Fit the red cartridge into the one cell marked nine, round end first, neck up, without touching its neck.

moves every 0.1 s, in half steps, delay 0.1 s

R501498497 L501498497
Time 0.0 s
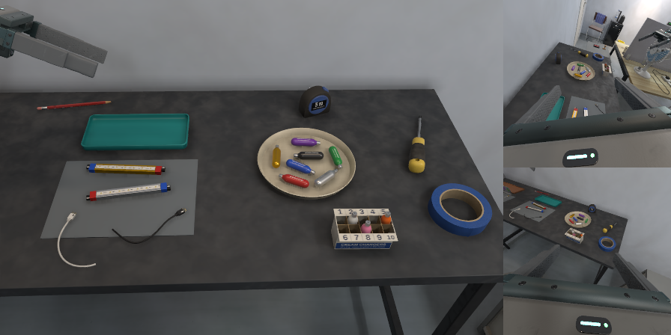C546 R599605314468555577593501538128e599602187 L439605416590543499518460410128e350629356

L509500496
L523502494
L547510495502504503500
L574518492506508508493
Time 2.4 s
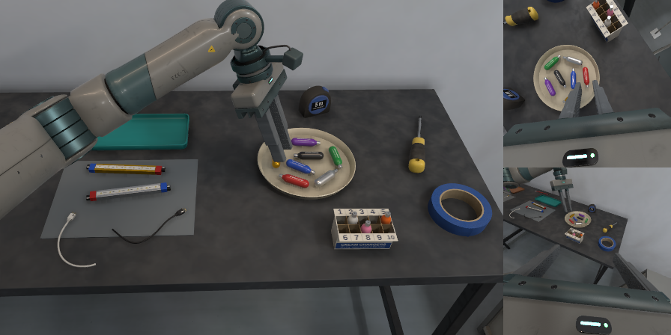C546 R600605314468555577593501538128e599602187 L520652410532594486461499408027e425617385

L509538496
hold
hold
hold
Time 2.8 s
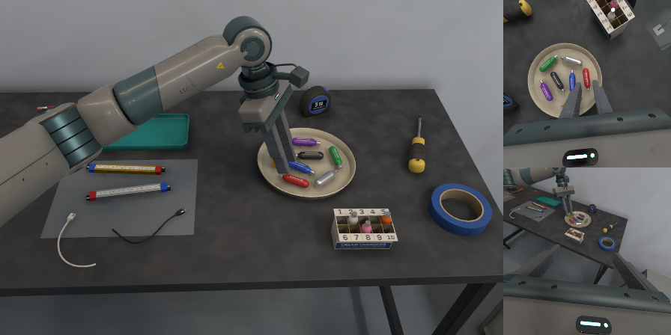C546 R600605314468555577593501538128e599602187 L522658409531594486461500408027e426620384

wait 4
L496496498
hold
hold
hold
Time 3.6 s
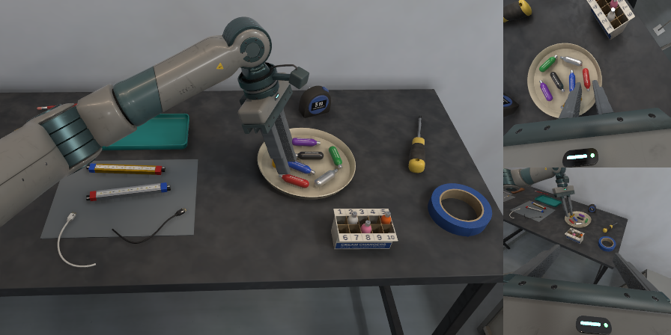C546 R600605314468555577593501538128e599602187 L521658409532594487461500408027e426620384

L497506499
L497516499
L499530498500502500500
L502536499
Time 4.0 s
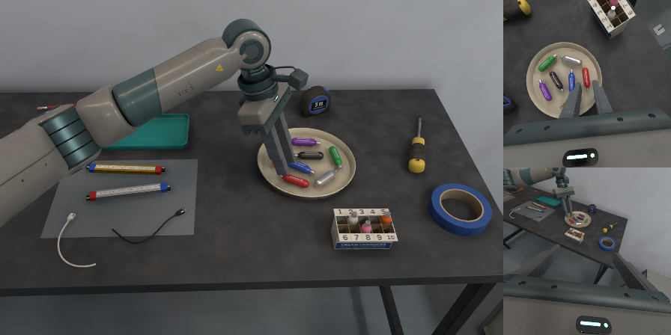C546 R600605314468555577593501538128e599602187 L521660409531594486461500408027e426620384

L505536497
L505532497
L502524496
L501516497
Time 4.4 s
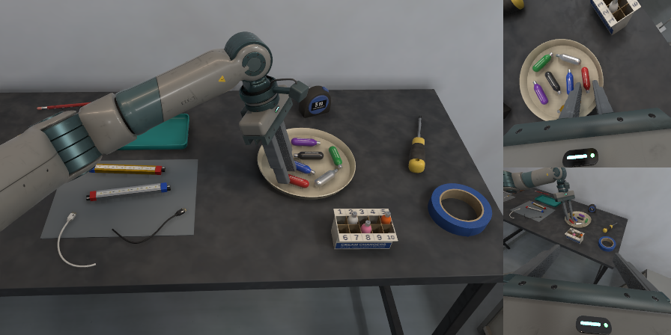C546 R600605314468555577593501538128e599602187 L522666409531594486460500408027e426623383

hold
hold
hold
L497498499500500500484
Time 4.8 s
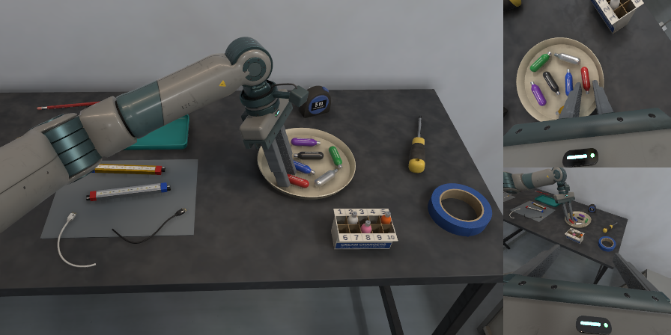C546 R600605314468555577593501538128e599602187 L522667409531594486460500408027e426624382

Le509506496
hold
L499498498
L500498500500500500493
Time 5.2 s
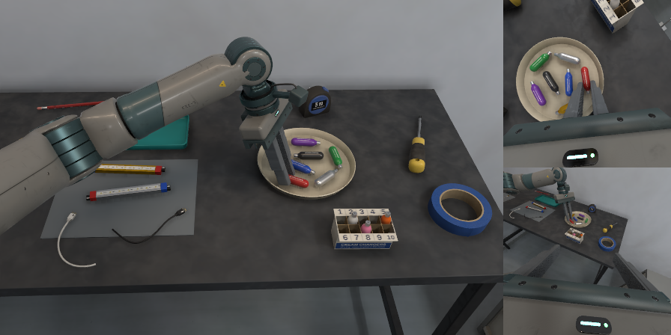C546 R600605314468555577593501538128e599602187 L522668409531594486460500408017e426624382

L499498498500500500504
hold
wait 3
L499484498
L499468498503502501500
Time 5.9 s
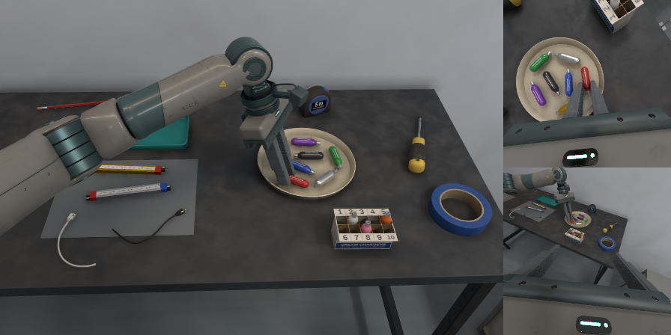C546 R600605314468555577593501538128e599602187 L522668409531594486460500408017e427624382

L502442496511510498500
L506426491523522494500
L511422488538538492500
L517426482551550490500
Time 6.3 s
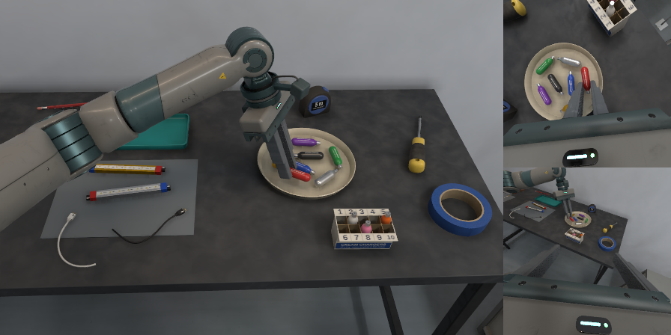C546 R600605314468555577593501538128e599602187 L523661408532594489456504410017e426622383

L522434476560560489500
L526440471563564487500
L531444467565566485500
L537450461565566485500
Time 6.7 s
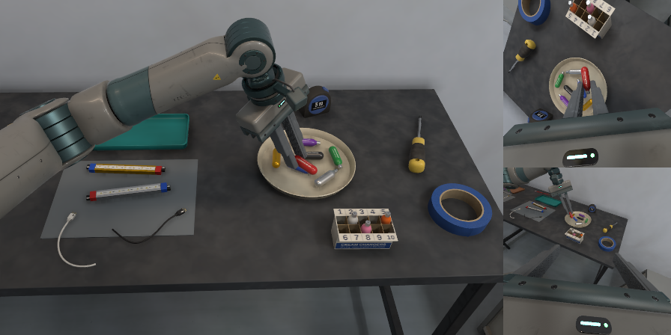C546 R600605314468555577593501538128e599602187 L526650405537593508433532433017e423618385

L542454458565566485500
L545458453565566485500
L549462448565566485500
L550468445565566485500e489512495
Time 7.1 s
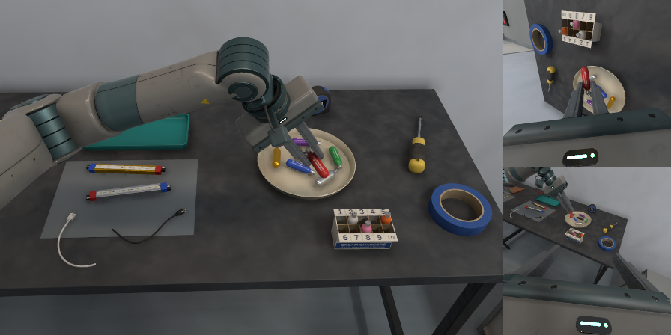C546 R600605314468555577593501538128e599602187 L533642399550583525419555477017e420617386

L553472443565566485500
L555476442565566485500
L555480442565566485500
L555484442565566485500
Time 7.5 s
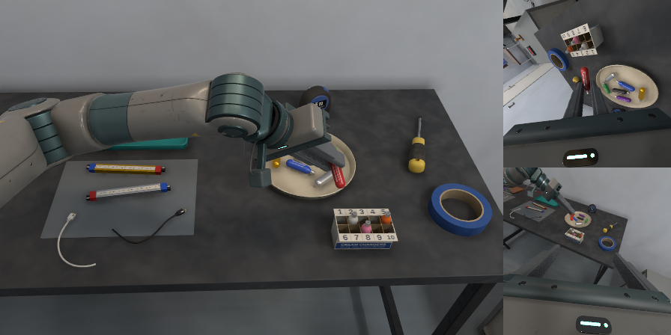C546 R600605314468555577593501538128e599602187 L541638391566568531425560528017e418618385

L551488444565566485500
L550492445565566485500
L545498448567566484500
L543502452565564485500
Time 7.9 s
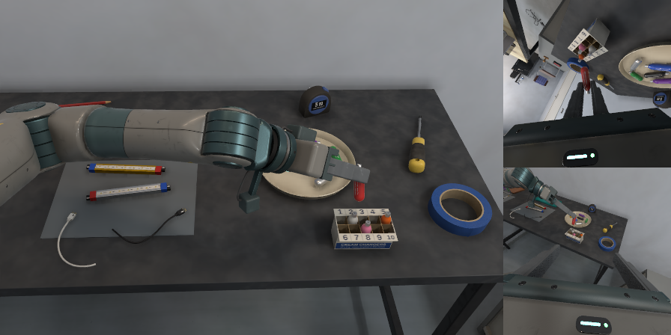C546 R600605314468555577593501538128e599602187 L550636382581552526448546572017e415619385

L535504459562562485500
L530506466556556487500
L524510472548548489500
L519514475538538492500
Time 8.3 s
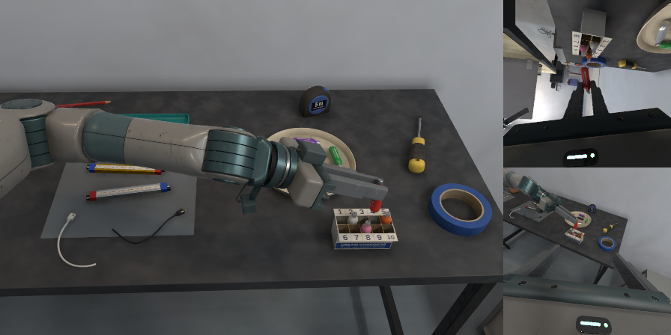C546 R600605314468555577593501538128e599602187 L557637375591539512480518596017e413618386

L515518480526526495500
L510520486
L505516489506506498500
hold
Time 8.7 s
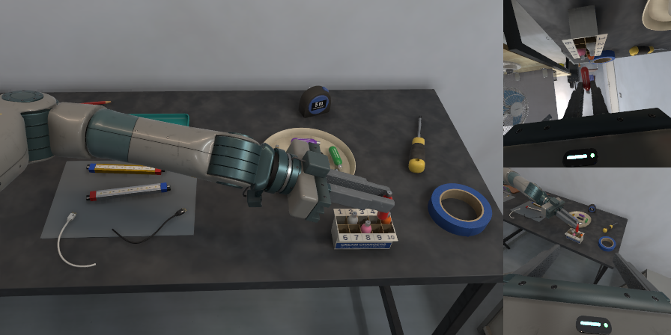C546 R600605314468555577593501538128e599602187 L560640372594534502497501600017e413615387

hold
hold
hold
L497500499
L498506501
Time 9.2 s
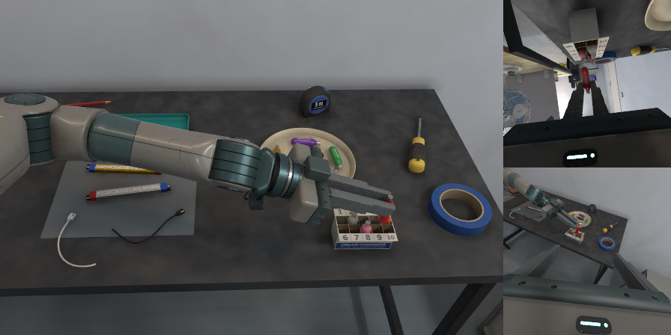C546 R600605314468555577593501538128e599602187 L561641371594534501498500600017e413616386

L498510501501500502500
L498512501
L496514501
L496514501
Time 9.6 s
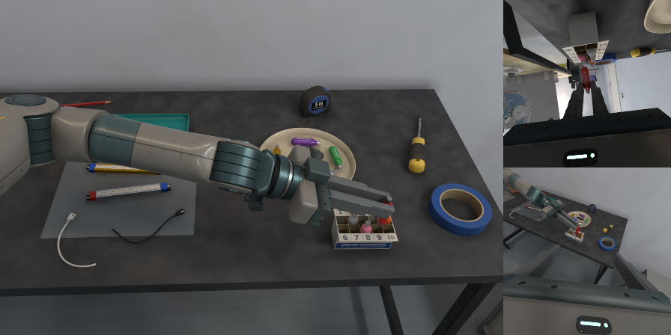C546 R600605314468555577593501538128e599602187 L561643371594535502498500600017e414617386

L496514501501500502500
L496512501
L497514499
L497514499
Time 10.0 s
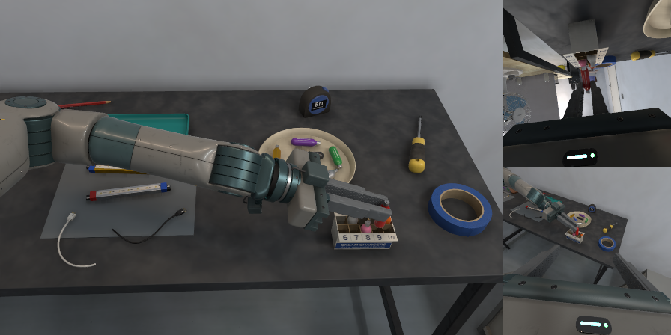C546 R600605314468555577593501538128e599602187 L560645372594535502498500600017e413618386

L497514499
L497512499
L499514498
L499514498
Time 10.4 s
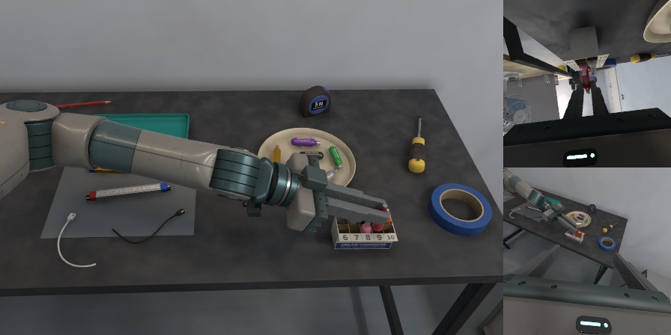C546 R600605314468555577593501538128e599602187 L560648372593535502498500600017e413619385

L499514498
L497514499
L497512499
L499514498
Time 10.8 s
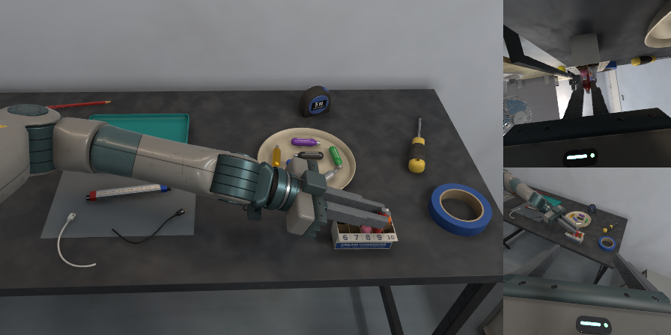C546 R600605314468555577593501538128e599602187 L560650372593535502498500600017e413620384

L499514498
L499514498
L499510498
L499506498
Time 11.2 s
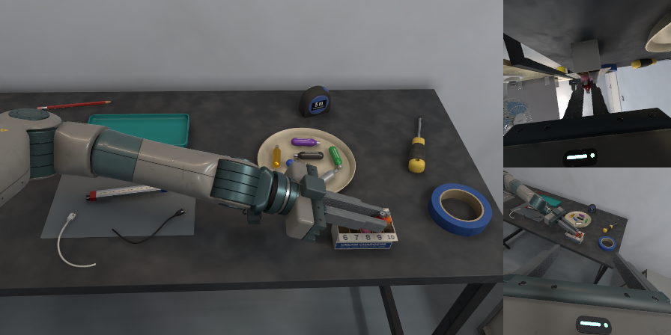C546 R600605314468555577593501538128e599602187 L560653372593536502498500600017e413622384

hold
hold
hold
L497498499500500500510
L497498499500500500508
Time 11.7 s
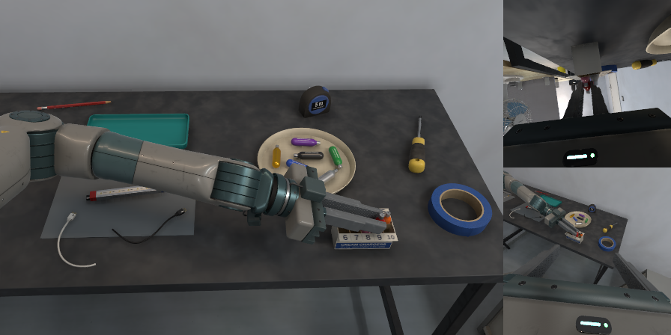C546 R600605314468555577593501538128e599602187 L560654372593535502498500600017e413623383

hold
hold
L499494498
L499488498
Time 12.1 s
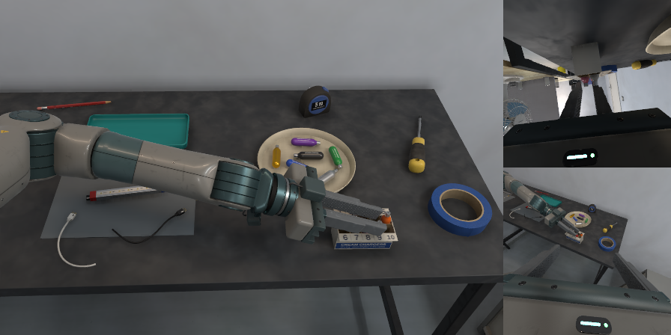C546 R600605314468555577593501538128e599602187 L560654372593536502498500600025e413623384

L497476499
L494458499
L489440498500500500514
L477422498
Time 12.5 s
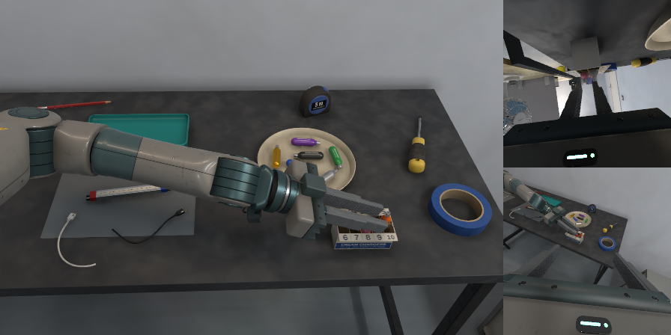C546 R600605314468555577593501538128e599602187 L560651372593535502498500600025e413621384

L463408498500500500538
L444402499
L431404498500500500507
L430416496
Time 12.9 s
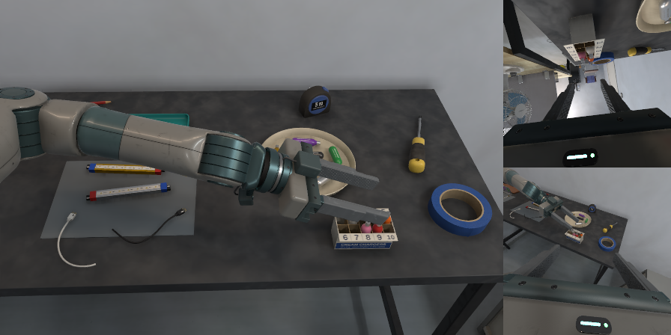C546 R600605314468555577593502538128e599602187 L555638372593536502498500600063e409613387

L437432496
L450450497
L464466497
hold
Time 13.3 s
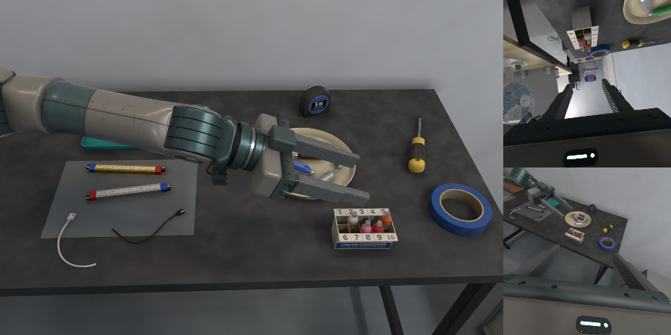C546 R600605314468555577593501538128e599602187 L545626372593536502498500600070e399604389

hold
L496496498
hold
hold
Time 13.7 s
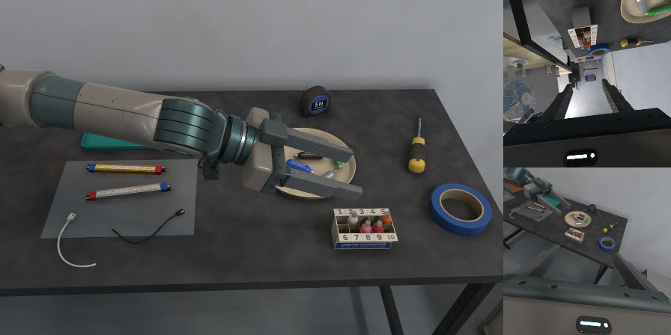C546 R600605314468555577593501538128e599602187 L543624371593536502498500600070e397603389

hold
hold
hold
hold
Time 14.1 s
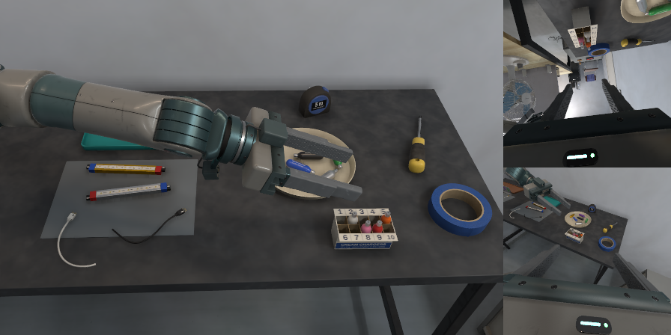C546 R600605314468555577593501538128e599602187 L542624371593536502498500600070e397602389

hold
hold
hold
hold
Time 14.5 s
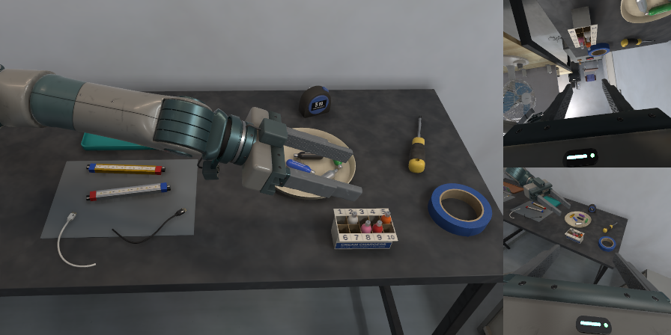C546 R600605314468555577593501538128e599602187 L542624371593536502498500600070e397602389

done
